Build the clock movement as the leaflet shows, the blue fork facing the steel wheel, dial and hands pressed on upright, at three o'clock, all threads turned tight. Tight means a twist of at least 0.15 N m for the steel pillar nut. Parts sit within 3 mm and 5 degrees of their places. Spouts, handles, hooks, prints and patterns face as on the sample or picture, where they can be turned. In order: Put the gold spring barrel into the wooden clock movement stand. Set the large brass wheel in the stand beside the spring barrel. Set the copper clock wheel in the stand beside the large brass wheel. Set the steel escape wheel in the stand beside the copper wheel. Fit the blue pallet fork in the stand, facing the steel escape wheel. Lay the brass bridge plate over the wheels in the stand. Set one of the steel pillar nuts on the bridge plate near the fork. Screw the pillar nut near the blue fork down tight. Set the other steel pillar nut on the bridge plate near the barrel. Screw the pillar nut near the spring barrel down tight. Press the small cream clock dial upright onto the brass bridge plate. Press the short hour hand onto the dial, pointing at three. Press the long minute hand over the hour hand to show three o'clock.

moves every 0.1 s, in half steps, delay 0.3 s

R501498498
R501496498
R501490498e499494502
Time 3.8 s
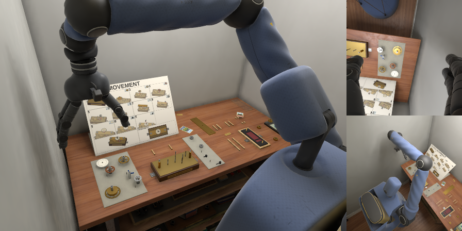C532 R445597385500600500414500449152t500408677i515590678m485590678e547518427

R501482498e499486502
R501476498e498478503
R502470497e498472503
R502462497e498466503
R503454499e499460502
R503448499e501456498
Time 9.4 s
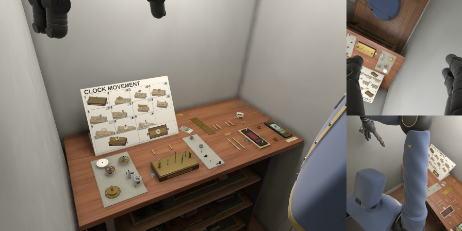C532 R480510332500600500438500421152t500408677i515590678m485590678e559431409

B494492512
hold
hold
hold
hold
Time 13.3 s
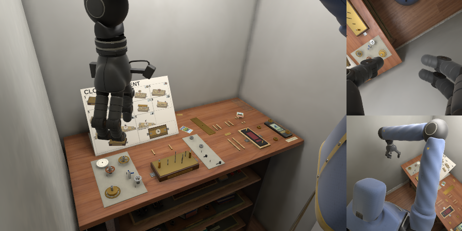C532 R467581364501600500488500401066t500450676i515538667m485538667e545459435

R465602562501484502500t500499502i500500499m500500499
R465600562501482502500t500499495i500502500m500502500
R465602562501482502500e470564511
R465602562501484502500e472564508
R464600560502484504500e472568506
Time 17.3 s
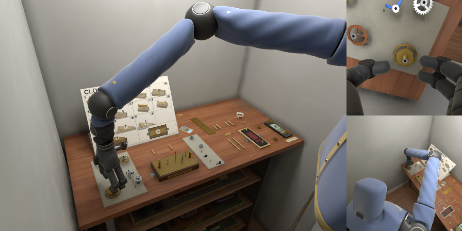C532 R443677408500600500564500423048t500464660i515535661m485535661e525534453

R501532497t500501500i500498500m500498500e499540494
R501520497e503540501
R502514499501500502500e502536504
R502510499
R503514496
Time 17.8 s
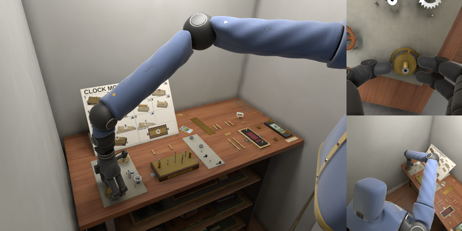C532 R443687407500600500564500423040t500468658i515531660m485531660e524542451

hold
Ri500501501m500501501
hold
Ri500502502m500502502
R502508499
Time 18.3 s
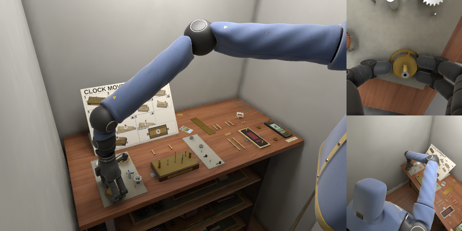C532 R443689407500600500564500423040t500467658i515530659m485530659e524546452

hold
Rt500504501i500498502m500498502
R502502499i500496501m500496501
R502496499t500504501
Rt500499500i500499500m500495500
Rt500499500m500500501
Rt500503498i500497499m500497499
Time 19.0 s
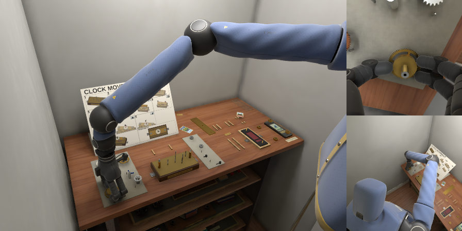C532 R443689407500600500564500423037t500470659i515529660m485529660e525546452

Rt500509497i500493498m500495498
Rt500511496i500491497m500492497
hold
Rt500510496i500491497m500491497
hold
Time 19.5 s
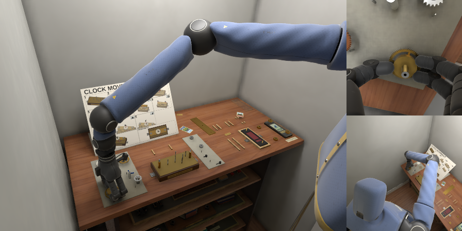C532 R443689408500600500564500423033t500472658i515527660m485526660e525546452

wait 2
R501496497
R501486497
R501476497
R502468499
R504464498
R511460503500498500500
R522456511500496500500
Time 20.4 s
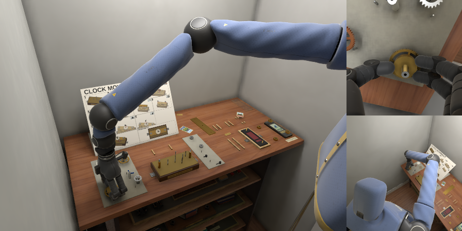C532 R443686407500600500564500423032t500472658i515527660m485526660e525544453

R545450526499490498500
R568448539499484498500
R592456553500480500500e548446581
R605468562500478500500e558448587
R613474564499476498500
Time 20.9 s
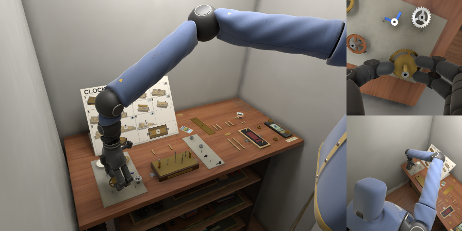C532 R449675411499600500568500427032t500472658i515527660m485526660e528536460

R612478563498476496500
R610478562501476497500
R607482561501476497500e567462571
R592482551501478497500
R573486538501484497500
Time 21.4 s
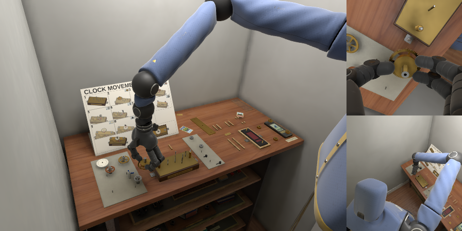C532 R477668428499600500582501443032t500472658i515527660m485526660e545522484

R544496524500490496500
R520502512
R505506502499498498500
R503506496
R503502496
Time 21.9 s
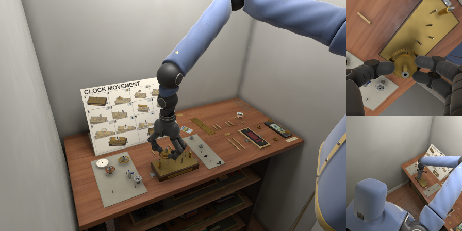C532 R496665439499600500590500456032t500472658i515527660m485526660e559515498

hold
R501498497
hold
hold
hold
R502506499
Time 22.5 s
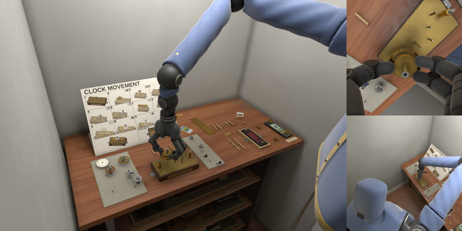C532 R497667439500600499590500456032t500472658i515527660m485526660e559516499

R504514500
R505520502501500502500
R505520502e508536516
R504516500e514542522
R503510501e511536517
R500502500
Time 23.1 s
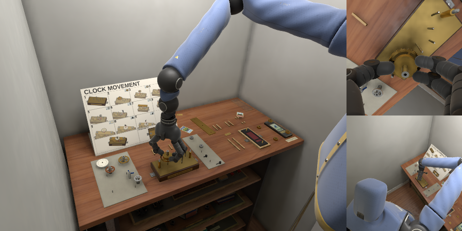C532 R497671440499600500590500457032t500472658i515527660m485526660e559518499

hold
hold
Rt500509496i500490496m500490495
hold
R501500497
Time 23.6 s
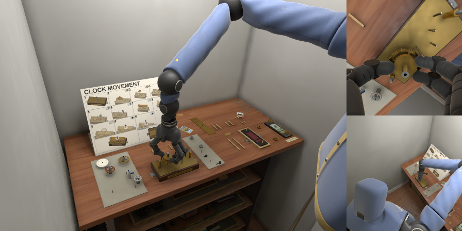C532 R498673440499600500590501457032t500472658i515527660m485526660e561524502

R502502495
R502504495
R501504497
hold
hold
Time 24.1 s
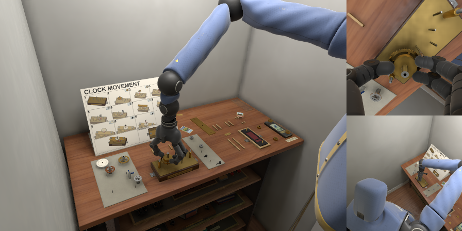C532 R498674440499600500590500456032t500472658i515527660m485526660e561525502

hold
R501506497
R501518497
R500526496
R500528496e505544509
R500524496e509548513
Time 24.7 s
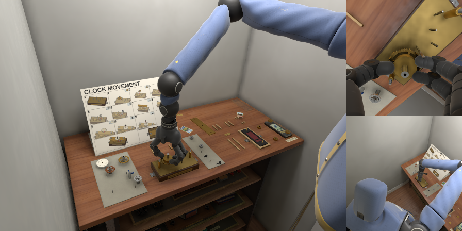C532 R498675440499600500590501456032t500472658i515527660m485526660e560526502

R501514497e511542512
R501504497e506518508
R500500496
hold
hold
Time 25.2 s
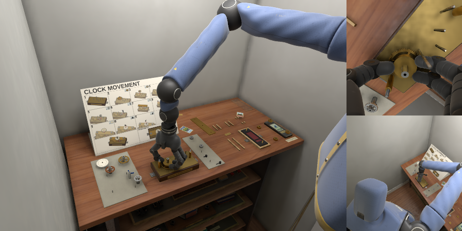C532 R498682440499600500590500456032t500472658i515527660m485526660e561535503

Rt500507497i500493497m500493497
Rt500502499i500497499m500498499
Rt500499500i500501500m500501500
Rt500498500i500502500m500502500
Rt500497500i500503500m500503500
Rt500496500i500504500m500504500
Rt500495500i500505500m500505500
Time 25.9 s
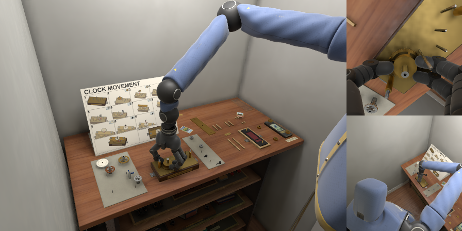C532 R498682440499600500590501456035t500470658i515528660m485527660e561535503

Rt500497500i500505500m500504500
Ri500505500m500503500
Ri500503501
Ri500502501
hold
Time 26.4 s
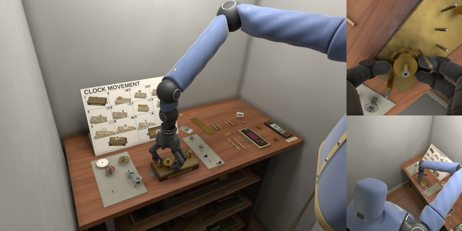C532 R498682440499600500590500457045t500465658i515534659m485532660e561535503

Ri500501501
hold
Ri500500501
R501496497
R501482497
R497464499
R481444503500504500500i500499500
R459434508500510500500
R423442514500516500500
R392460519500522500500e459490461
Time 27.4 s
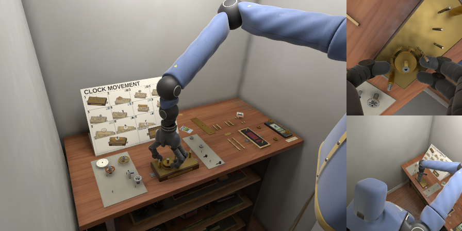C532 R497677440499600500590501456047t500465658i515535661m485533660e562533504

R374478524502524499500e445504448
R370492524502524499500e442516442
R375512525500524500500e439536437
R386526524501524502500e440544434
R412540517504518503500e448556441
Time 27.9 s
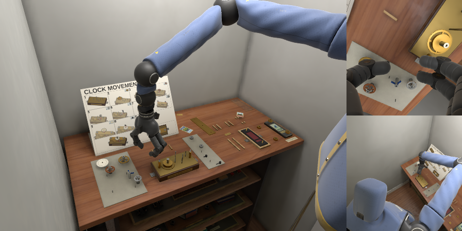C532 R472667446500600499581500441047t500465658i515534661m485533660e555528497

R439550510504512503500e458556450
R469540505502506504500
R488522502502504504500
hold
R503502496
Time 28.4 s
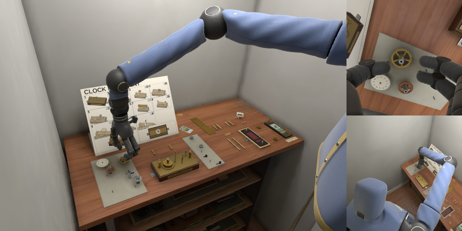C532 R448676451501600499570499429047t500465658i515534661m485533660e541539481

hold
hold
R499512498t500497504i500502503m500503504
R499524498
R499532498
